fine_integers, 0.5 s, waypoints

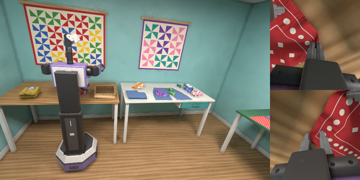R 490 -64 15, -1 1 -100, -66 75 2, 25. L 370 -57 14, 0 0 -100, -73 -68 0, 3. Base. Camera -1434 -418 881, 90 -19 -39, -17 -98 9
49042,-6427,1486,11074,-29309,-205,2458,36964,-5658,1438,28810,-12471,37,321,0,0,0

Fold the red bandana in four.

50040,-7507,2724,11418,-28900,-981,4036,37045,-5561,1132,28883,-12355,-6,612,-19,0,2
